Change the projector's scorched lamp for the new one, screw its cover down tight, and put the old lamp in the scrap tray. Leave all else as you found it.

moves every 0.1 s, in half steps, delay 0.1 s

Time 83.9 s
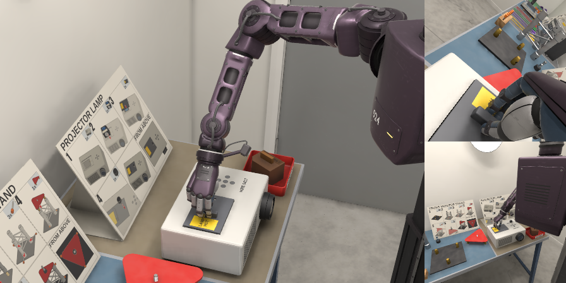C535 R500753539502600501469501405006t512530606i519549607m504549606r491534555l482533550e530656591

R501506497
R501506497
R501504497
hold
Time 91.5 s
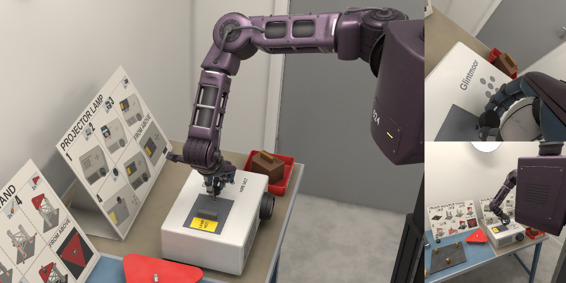C535 R504749554501600500548499588018t513524604i521554605m506556604r492535547l482535543e515654567

hold
hold
hold
R502506499
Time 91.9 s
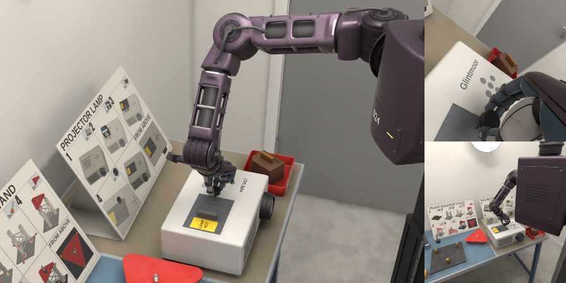C535 R504749554500600500548500587018t514524604i521554605m506556604r491536547l482535543e515654567

R502512499
R501512497
R503510497
R501506497
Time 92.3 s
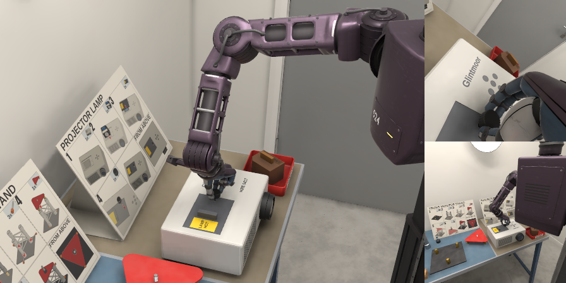C535 R504752554500600500549500587018t514524604i521554605m506556604r491536547l482535543e515656566

R501502497
R504500498
hold
R504500500
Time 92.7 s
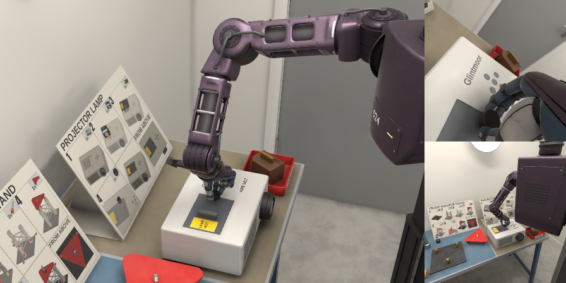C535 R504752554500600500549500587018t514524604i521554605m506556604r491536547l482535543e515657566

hold
R503500501
R500500500
hold
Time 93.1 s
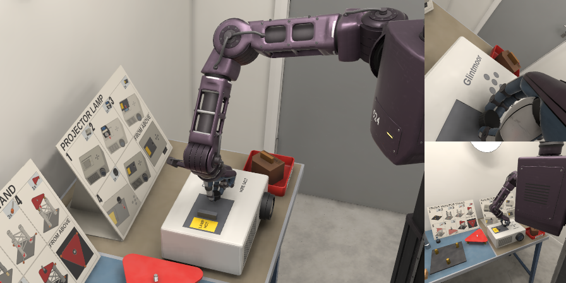C535 R504753554500600500549500587018t514524604i521554605m506555604r491536547l482535543e515657566

Ri497487495
R501498497
R501500497
Rt503521492
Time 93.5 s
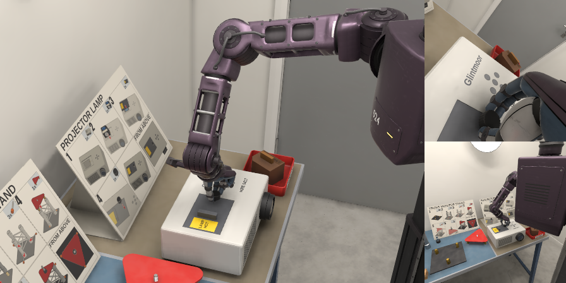C535 R504753554500600500549500587018t514524604i520554605m505555604r491536547l482535543e515657566

R503500497t503522492i498486495
Rm499492497
R504500498
R502502499t502522492
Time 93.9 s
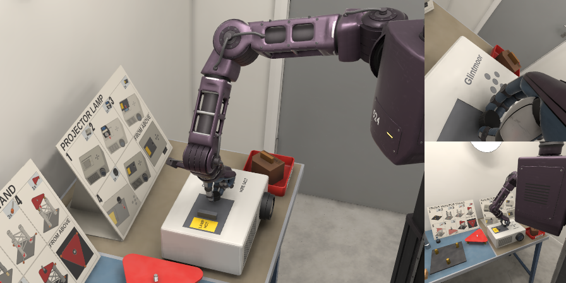C535 R504753554500600500549500587018t514524604i520554605m505555604r491536547l482535543e515657566

R502504499
hold
hold
R504500498500516500500t501521493
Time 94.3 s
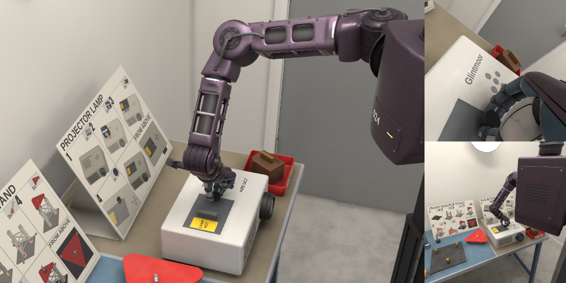C535 R504753554500600500549500587018t514524604i520554605m504555604r491536547l482535543e515657566

R504500498500536500500
R504500500500560500500
R504500500500582500500
R504500498500600500500t502520493i498487496m501493498
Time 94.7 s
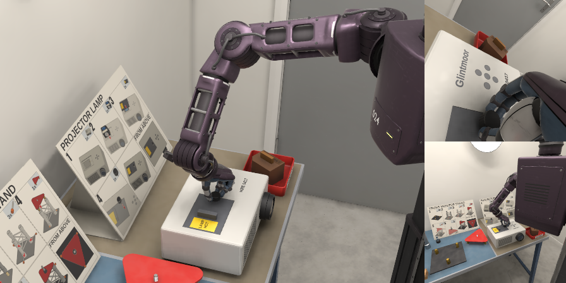C535 R504753554500600500574500567018t513524604i520554605m504555604r491536547l482535543e516659567

R504500498500612500500m501494498
R504500498500614500500t502519494i498488496l500500499
R504500498500616500500
R503500497500618500500t502518494m500494498e533502553
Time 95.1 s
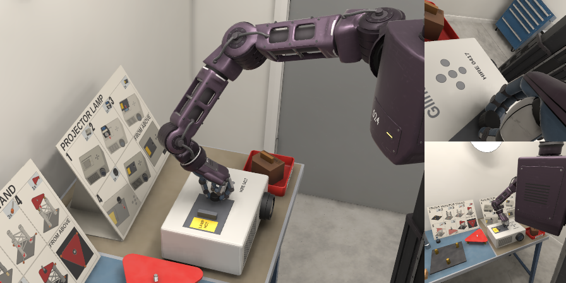C535 R504753554500600500600500491018t513524604i520554605m505555605r491536547l481535543e520663574

R503500497500618500500t502517495i499489496
R503500497501616502500m500495498
R503500497501616502500
R501500497498618501500t502518494
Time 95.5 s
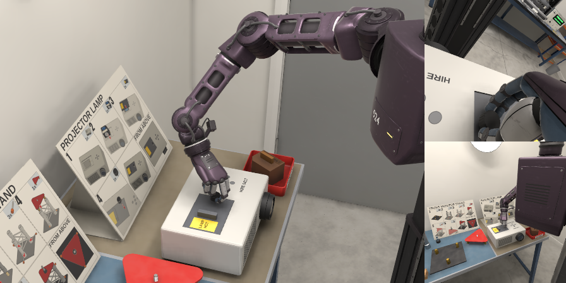C535 R504753554500600501558501418018t513523604i520554605m506555605r491536547l481535542e529662587

R501500497498618501500
R501500497500616500500
R501500497500618500500t503521493i497488496m499493498
R498500496499616503500i497487495m499492497
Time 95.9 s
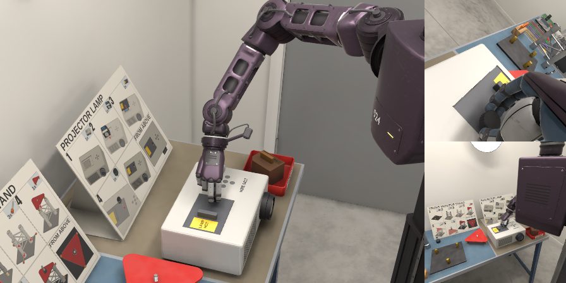C535 R505753554501600501474501403018t512524604i520554605m506556605r491536547l481535542e541659600

R498500496499618503500t504521492e502484506
R497500497499618503500e510510504
R497500499502616499500
R498500501502616499500
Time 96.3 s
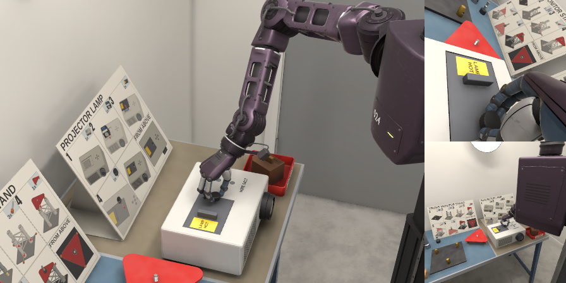C535 R505753554500600500405500469018t513524604i519554605m505555605r491536547l481535542e543658601

R500500500503612501500t503522492m500492497
R500500500503592501500
R500500500501566502500e478524473
R501500502501536502500
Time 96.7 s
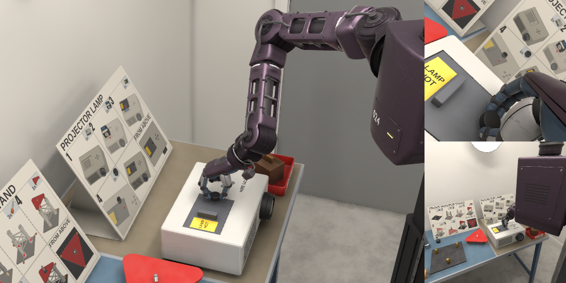C535 R504754554500600500405500531018t513524604i519554605m505555605r491536547l481535542e540664597

R501500502502512499500
R501500502502502499500
hold
Rt502516495i499489497m500494498
R502500499500494500500t500505499i500496499m500498499
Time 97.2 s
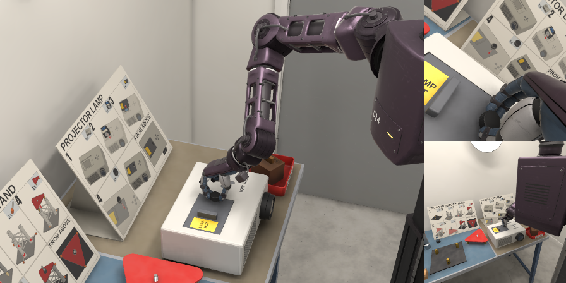C535 R504754554500600500409500541018t513524604i519554605m505555605r491536547l481535542e538666595

R500500500500488500500t500499500i500501500m500501500
R500500500500470500500t500497500i499503500m500503500
R502500499501448502500t499496500i499504500m500504500
R501500497501420502500
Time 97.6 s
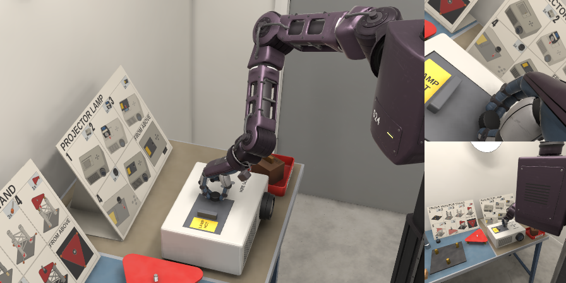C535 R504754554500600500404500526023t514521604i520557605m505557605r491536547l481535542e540664597

R499500498500400500500r500500501l500500501e523464529
R500498500500390500500r500498503l501498502
R502498499500388500500t500499500i501501500r500499503l500499503
R501498497500386500500m501501500r500499505l501498503
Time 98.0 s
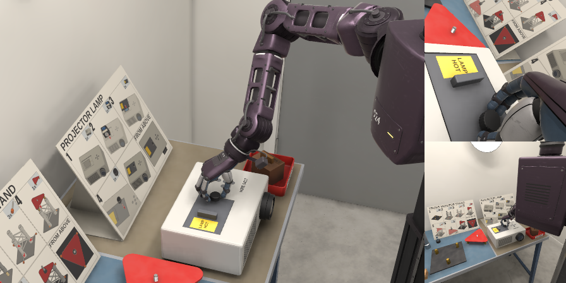C535 R505754554500600501411500455028t513519604i519559605m505560605r491535549l482534544e544657602

R499498498499388498500l501500504
R499498498499388498500i500501500r500500503l501500503e478506483
R501498497499388498500l500500503
R502500499502388499500r500500502
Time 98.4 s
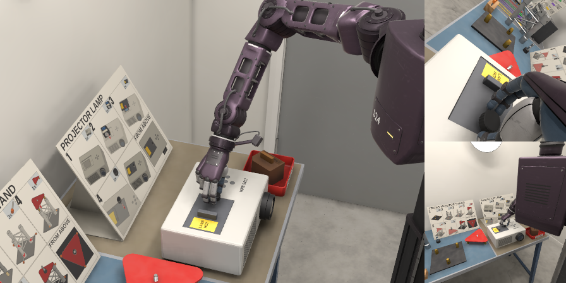C535 R504754554499600500464500407029t513519604i520560605m505561605r491535553l482533548e541656600

R501498497500388500500
R500498496499390498500
R500498496501388497500r500499501
R500498496502388499500
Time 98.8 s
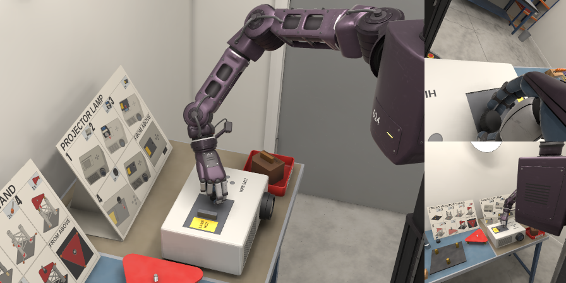C535 R505754555500600500545500410029t513518604i520561605m506561605r491535555l482533550e532660591

R500498496500388500500e449504430
R502498495500390500500
R502500495502388499500
R502500495502388499500
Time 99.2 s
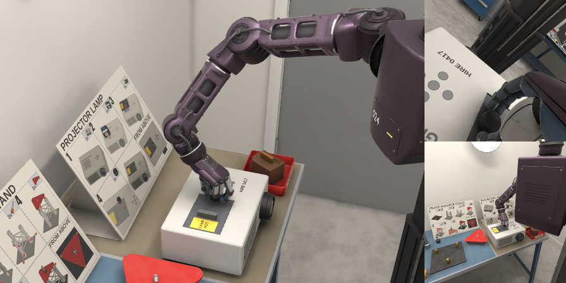C535 R504754555500600500596500472029t513518604i520561605m506561605r491534556l482533550e521662577

R502498495500388500500
R503498497500388500500
R503498497500394500500e481476469
R503498497500410500500
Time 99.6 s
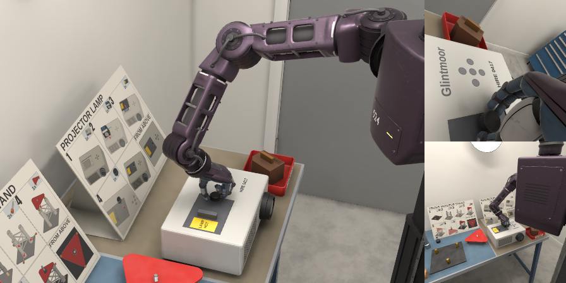C535 R504754554500600500579500561029t513518604i520561605m506561605r491534556l482533550e515658566

R501500497500434500500
R501500497500466500500
R502498499500490500500
R502498499
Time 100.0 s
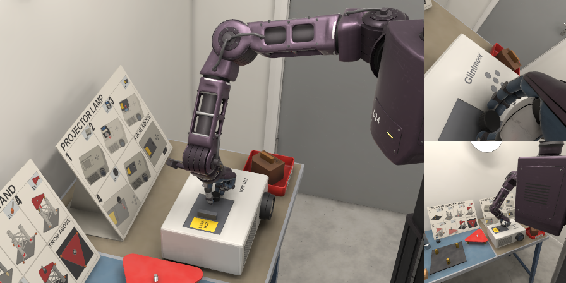C535 R504754554500600500548500587029t513518604i520561605m506561605r491534556l482533550e514656564

hold
Rt500504500i500496500m500496500
hold
R504500498501502502500i500496500m500496500
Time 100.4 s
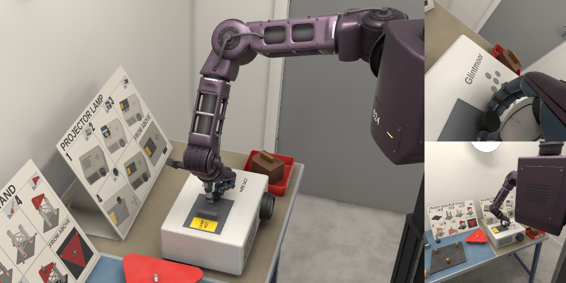C535 R504754554500600500549500587024t513521604i520558605m506558605r491534556l482533550e514656564

R502500499501506502500t500503500i500496500m500496500
R502500499500514500500t500507498i500497499m500497499
R502498499500536500500t502525491i498489496m499490495r500500498l501501499
R502498499500558500500t505538480i497481492m499483491l501500498
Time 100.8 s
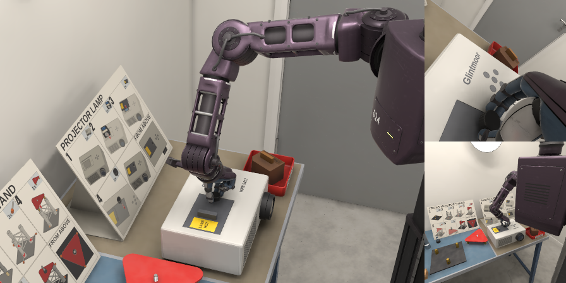C535 R504754554500600500556500583020t512522604i520556605m506555605r491534556l482533550e514656565

R502500499500584500500t506539479i497481492m499482491r500500497l501500498
R504498498500602500500i498480492m499481491l501500498
R504498498500608500500t506536481i498480493m499482492r500500498l501500498
R504498498500608500500t506534483i498482494m500483493r500500498l500500498
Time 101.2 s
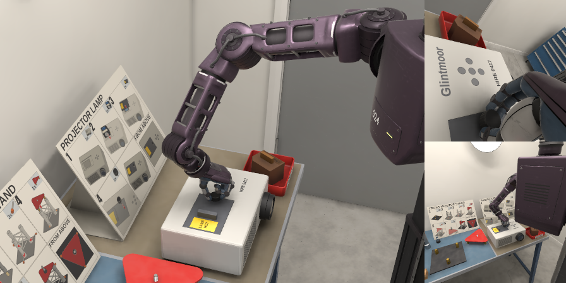C535 R504754554500600500595500532016t512525603i521554604m503554604r491534553l483533547e517660569

R506498498500610500500t505529486i497487495m502487494r500500498l500500498e526506546
R504500498501610502500t504524490i497489496m501489495r500500498l500500498
R504500498501610502500t503520493i497492497m500492496r500500498
R504498498500612500500t502516495i497493498m500493498r500501498l500501498
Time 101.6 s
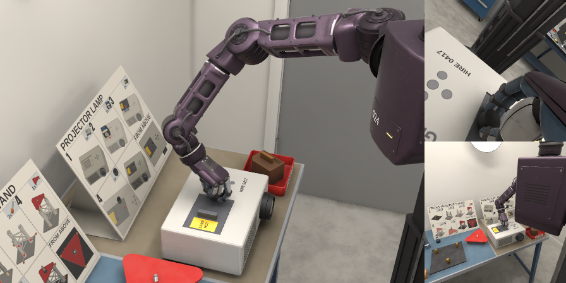C535 R504754554500600501583500445017t513524604i521554605m505555604r492533550l482533544e524662581

R504500498498612501500t502514496i498494498m500494498r500501498l500501499
R503500497499610503500
R503498497501610502500r500501499l500501499
R503500497500610500500t502520493i498491497m500491496r500501499
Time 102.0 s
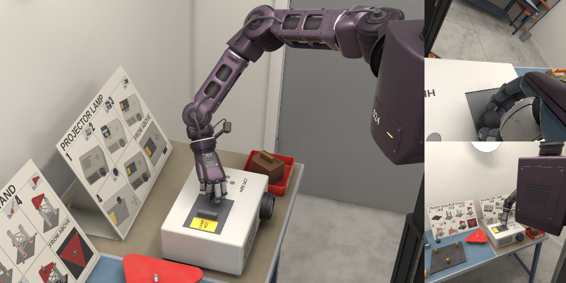C535 R504754554500600501526501404018t513523604i520555605m505555605r492534548l482534543e533660592

R501500497498612501500t503524491i498489497m500489496
R501498497499610503500t503525490i498488496r500501499
R501498497501608502500m500489495
R500498496500610500500e512498508
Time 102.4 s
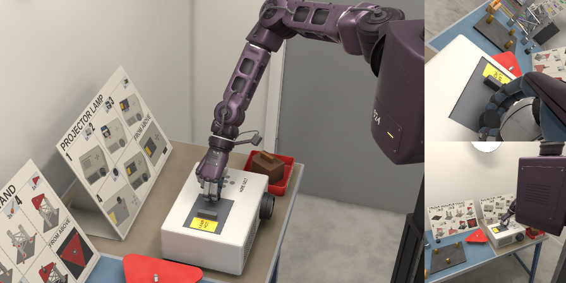C535 R504754554500600500447500415018t513524604i520554605m505555605r492536547l482535542e542657601

R500498496500610500500t503523491
R501498497500610500500i498490497m499490496
R501500497501610502500t503521492
R499500498501606502500t503520493m500490496
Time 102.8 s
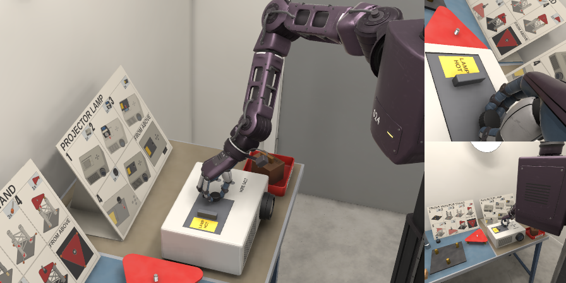C535 R505754554500600500402500481018t513524604i521555605m505555605r492536547l482535542e544659602

R499498498502590499500t502519494i498490497m500491497e473534468
R499498498502566499500
R499500498501536502500t502518494
R502500499501512502500t502518494i498491497m500492497
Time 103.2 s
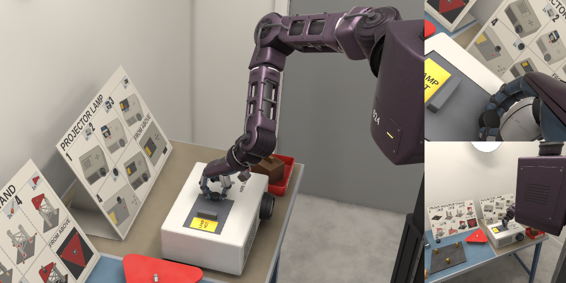C535 R505754554500600500408500539018t513524604i521554605m505555605r492536547l482535542e540666596

Rt502517494i498492497m500493497
hold
Rt501513496i498493498m500494498
R499498498500496500500t500504499i500498499m500498499
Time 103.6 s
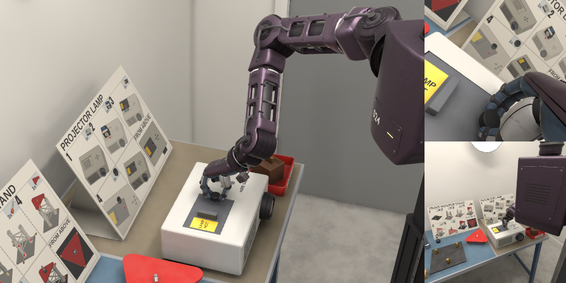C535 R505754554500600500409500541018t514524604i520555605m505555605r492536547l482535542e539667595

R500498500500490500500t500499500i500501500m500501500
R502500499500470500500t500497500i500503500m500503500
R501500497500448500500t500496500i500504500m500505500
R499498498500420500500e518464527
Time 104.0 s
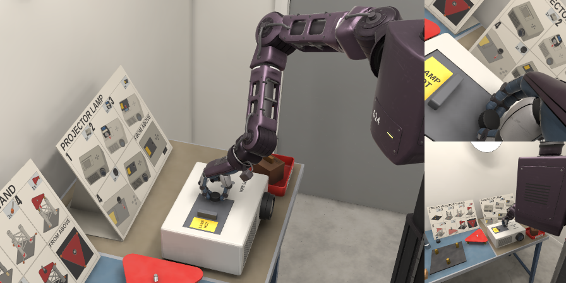C535 R505754554500600500404500526023t514521604i520557605m505557605r492536547l482535542e540666597

R499498498500400500500t499498500r500500501l500500501
R501498497500390500500t499499500r500499503l500499503
R504500498500386500500l500498505
R502500499500388500500i499501500r500499505l500499503
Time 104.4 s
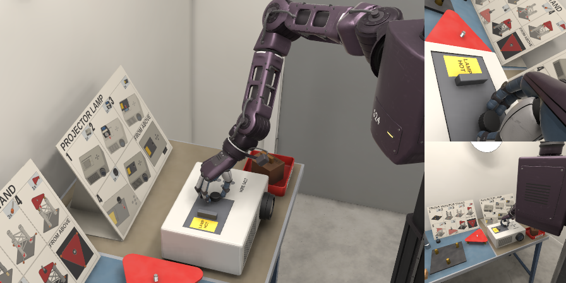C535 R504754554500600500411500455028t513519604i521560605m505560605r492535549l482534544e544659602

R501498497500388500500
R499498498499388498500r500500503l501500501
R499498498501388497500e464510472
R501498497502388499500r500500502l500500501
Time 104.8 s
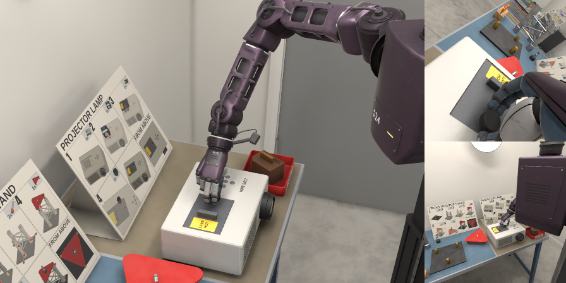C535 R504754554499600500474500404029t513519604i520561605m505560605r492535553l482533547e541656600

R503500497502388499500l500500501
R500498496499388498500l500500501
R500498496499388498500r500499501l500500501
R500498496502388499500l500500501
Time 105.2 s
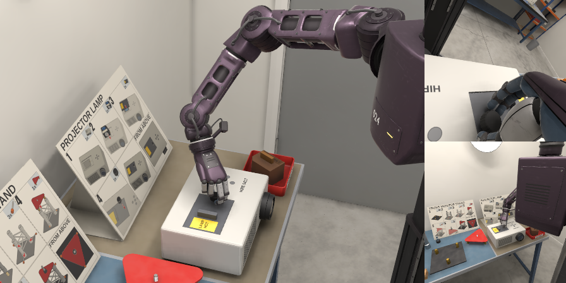C535 R505754555500600500554500416029t513519604i520561605m505560605r492534555l482533548e531660591

R500500496502390499500l500500501e448504428
R500500496502390499500
R500498496500388500500l501500501
R502498495500388500500
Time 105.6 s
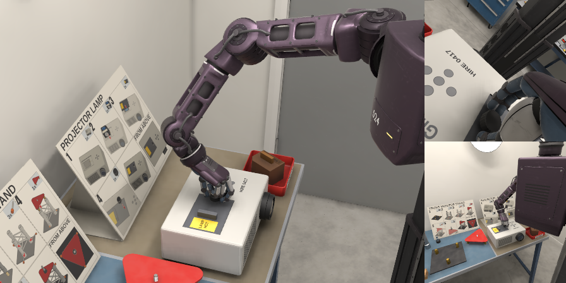C535 R504754555500600500598500482029t513519604i520561605m505560605r492534556l482533549e521661576

R505500496502388499500
R503500497502390499500
R503500497500392500500e477476462
R502498495500410500500
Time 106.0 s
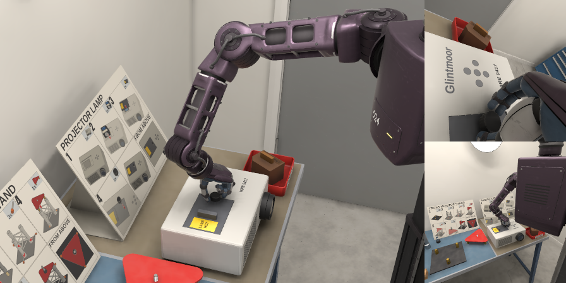C535 R504754554500600500579500561029t513519604i520561605m505560605r492533556l483533550e516659567

R503498497500436500500
R501500497500466500500
R502500499
R502498499
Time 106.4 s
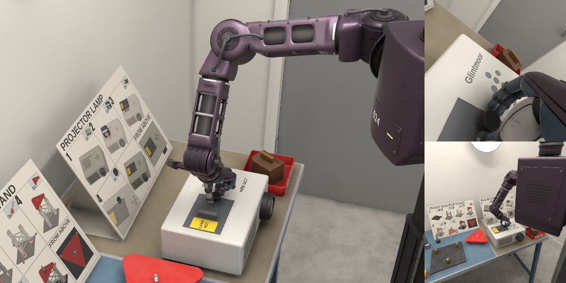C535 R504754554500600500548500588029t513519604i520561605m505560605r492533556l483533550e513655563

hold
Rt500504500i500497500m500496500
hold
Ri500497500m500496500
R502498499501506502500t500501500i500497500m500496500
